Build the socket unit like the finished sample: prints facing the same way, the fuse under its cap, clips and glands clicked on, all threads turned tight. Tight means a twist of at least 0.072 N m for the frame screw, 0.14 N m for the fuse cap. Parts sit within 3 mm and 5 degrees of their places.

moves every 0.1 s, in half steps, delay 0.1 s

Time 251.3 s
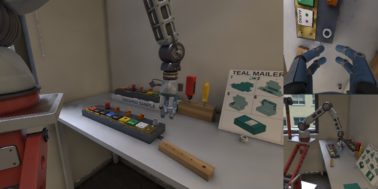C515 R533556389501600500550499587035t518473647i518525647m482525646r482475646e488413368

R610492465500554500500
R613498464500558500500
R613500464500558500500
R613504464500558500500
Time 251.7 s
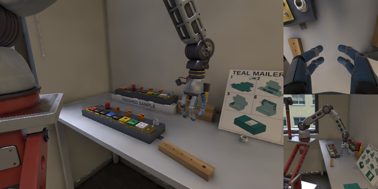C515 R557555381500600501581500559038t518472647i518527647m482527646r482473647e497422361

R613508464499558497500
R613512464499558497500
R610518465500556500500
R606526467500552500500
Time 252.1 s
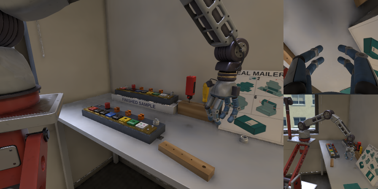C515 R581557374500600500598500520038t518472647i518527647m482527646r482473647e507439356

R598530469501548498500
R578536477499538497500
R553540485499526497500
R529536493499516497500
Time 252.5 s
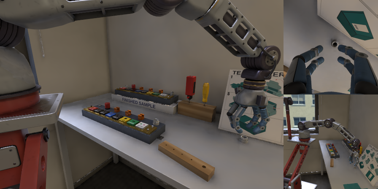C515 R598565369500600500600500491038t518472647i518527647m482527646r482473647e514462352

R512524496
R503512499501502498500
hold
R500500500
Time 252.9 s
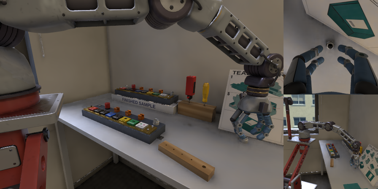C515 R599568368501600501599499487038t518472647i518527647m482527646r482473647e515466352

hold
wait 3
R500512500
R498524499
R498532499499500502500
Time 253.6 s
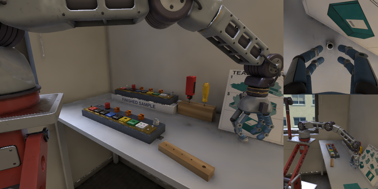C515 R599570368501600501599499488038t518472647i518527647m482527646r482473647e515467352

R501528498
R500524500
R500512500t500502500i500498500m500499500r500502500
R500506500t500506500i500494500m500495500r500505500
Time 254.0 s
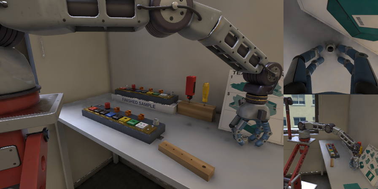C515 R599575368500600500599500488038t518472647i518527647m482527646r482473647e515472352

Rt500509500i500491500m500492500r500508500
Rt500510500i500489500m500490500r500510500
Rt500506500i500494500m500489500r500511500
Rt500500499i500500499m500495500r500505500
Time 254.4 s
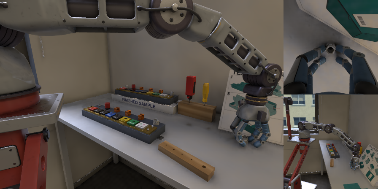C515 R599576368500600500599500488022t518481647i518520648m482518647r482482647e515472352

Rt500500499i500500499m500495500r500505500
Rt500507498i500491497m500496498r500504498
Rt500511497i500485496m500491496r500509496
Rt500513495i500481493m500489494r500512494
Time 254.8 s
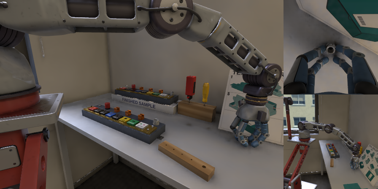C515 R599576368500600500599500488022t518482647i518519647m482511645r482488646e515472352

R500496500t500512496m500491496
R500482500500498500500m500495498
R496462502500494500500r500505498
R478442512498486499500
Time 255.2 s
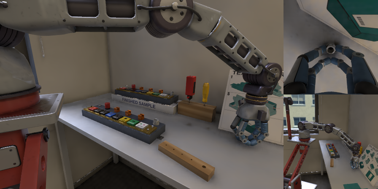C515 R599573368500600500599500489020t518482647i518519647m482506643r482494643e515468352

R457432525500478500500
R430434540500470500500
R411442551500462500500
R398450557500458500500
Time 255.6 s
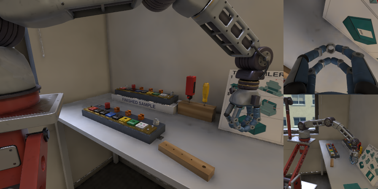C515 R588560374501600500600499507020t518482647i518519647m482506643r482494643e508443357

R394462559499458502500
R393470561499456502500
R391476562499456502500
R390478561501454503500
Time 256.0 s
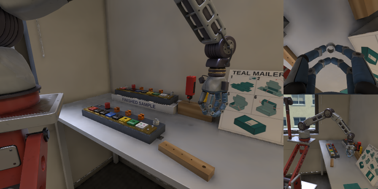C515 R565552387502600500592498539020t518482647i518519647m482506643r482494643e497424365

R390482561501452503500
R391484560500452500500
R391488562500452500500
R391490562499452502500
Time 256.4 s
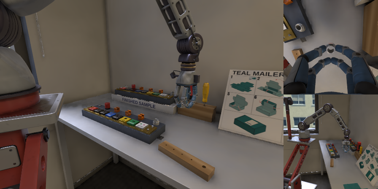C515 R541548400502600500573499568020t518482647i518519647m482506643r482494643e485412373

R390492561499450502500
R389494563502450501500
R389496563502450501500
R391498562499450502500
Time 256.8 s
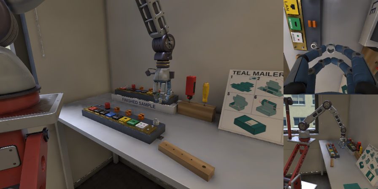C515 R517547413502600501543499590020t518482647i518519647m482506643r482494643e472406382

R391500562499450502500
R391502562502450501500
R389502563502452501500
R390506561499452502500
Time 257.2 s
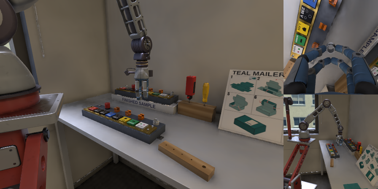C515 R494547426501600501507499600020t518482647i518519647m482506643r482494643e459403391

R390508561499452502500
R391510562502454501500
R391512562502454501500
R391518562500456500500
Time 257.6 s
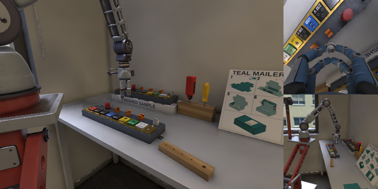C515 R470549440501600501472499596020t518482647i518519647m482506643r482494643e446404401

R391522562500458500500
R395526560502460501500
R400532556501464503500
R420542545499470502500
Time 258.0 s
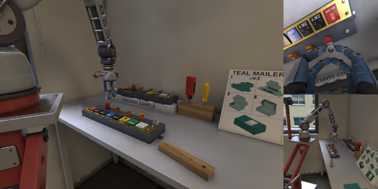C515 R447554453501600501444500583020t518482647i518519647m482506643r482494643e432409411

R442546533500476500500
R469538518502484501500
R488528507502492501500
R499516502
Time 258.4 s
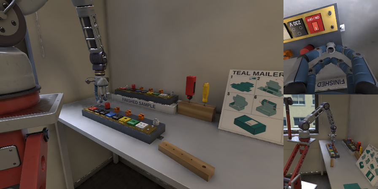C515 R436562459501600501432500573020t518482647i518519647m482506643r482494643e428416418

hold
hold
hold
hold
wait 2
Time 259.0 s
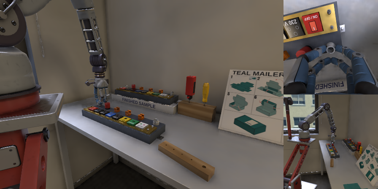C515 R436564459501600501432500573020t518482647i518519647m482506643r482494643e428416418

hold
R498502499
R498504499
R498508499499500502500
R500508500
R503508499
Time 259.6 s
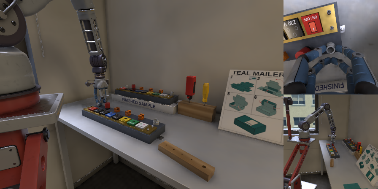C515 R436565459500600501432499573020t518482647i518519647m482506643r482494643e428417419

R500508500
R500508500
R500506500
Rt500513495i500483494
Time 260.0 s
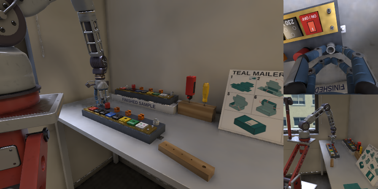C515 R436566459500600501432499573020t518482647i518519647m482506643r482494643e428418419

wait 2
Rt500506498i500491498m500498499r500502499
Rt500499500i500499500m500499500r500501500
Ri500501500m500501500r500499500
Rt500499500
Ri500501500m500501500r500499500
Rt500499500m500502500r500499500
Rt500495499i500504499m500506500r500495500
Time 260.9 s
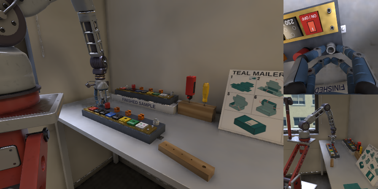C515 R436567459500600501432499573025t518480647i518521647m482508643r482492643e428418419

Rt500493499i500507499m500513502r500487502
Rt500496500i500505500m500513503r500486503
Ri500502500m500510502r500489502
R500490500i500499500m500506501r500494501
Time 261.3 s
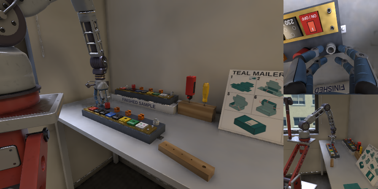C515 R436567459500600501432499573036t518474647i518526647m482521646r482479646e428418419

R500472500m500503501r500496501
R500468500t500504500i500496500m500497501r500503501
R500482500t500506500i500495500
Rt500506500i500495500m500495500r500505500
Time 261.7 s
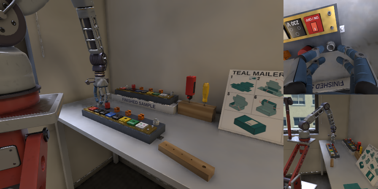C515 R436562459500600501432499573029t518478647i518523647m482521647r482479647e428415417

Rt500506500i500495500m500495500r500506500
Rt500506500i500495500m500495500r500506500
Rt500506500i500495500m500495500r500505500
Rt500506500i500495500m500495500r500506500
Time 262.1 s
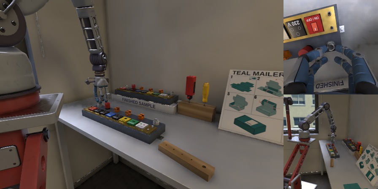C515 R436562459500600501432499573015t518486647i518517647m482516647r482485647e428415417

Rt500506500i500495500m500495500r500506500
Rt500506500i500495500m500495500r500506500
Rt500506500i500495500m500495500r500506500
Ri500495500m500495500r500506500
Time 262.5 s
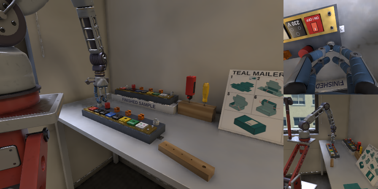C515 R436562459500600501432499573002t518493647i518511647m482510647r482492647e428415417

Ri500495500m500495500
R500502500i500495500m500495500
R500508500t500506498i500492497m500492497r500509496
R502514501t500517490i500476486m500476486r500525485
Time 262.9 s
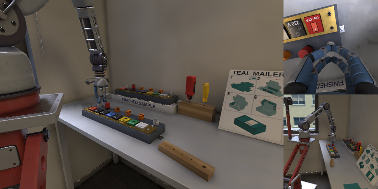C515 R436562459500600501432499573000t518495647i518508647m482507648r482494648e428415417

R500518500t500519489i500474485m500473484r500528483
R499522502t500536472i500452456m500452455r500549454
R498526503501500498500t500540465i500448445m500448443r500552442
R498528503t499539466m500449444r500551443
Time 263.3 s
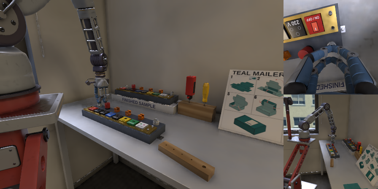C515 R436563458499600500432500573000t519499644i518507646m482505646r482497646e428416418

Rt499538468m500449445
Ri500448446r500551444
Ri500449447
hold
R498508503t499533475i500452455m500453454r500547453
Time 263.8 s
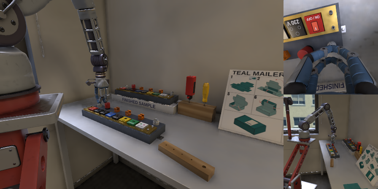C515 R436563458499600499431500573000t519498643i518506646m482505646r482497646e428417418

R500480500504500498500t499509492i500476482m500476482r500524481
R507444497t500478502i500514500m500515499r500484499
R518412495t500467502i500530501m500530501r500468501
R532400495501498498500t500471503
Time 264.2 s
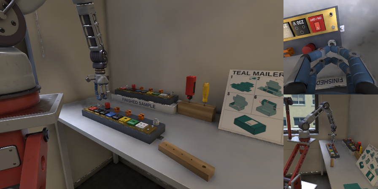C515 R438553458500600501431499572020t519479645i518516645m482516645r482485645e428409412

R553398492m500520502
R576406490
R590416490499498502500r500497500
R599428489
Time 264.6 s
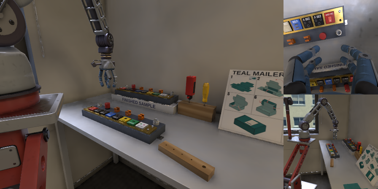C515 R453533456500600501430499571055t518464646i518536646m482535647r482465647e433397399

R607438487500498500500
R613450486
R615456485499498497500
R617462486498496499500
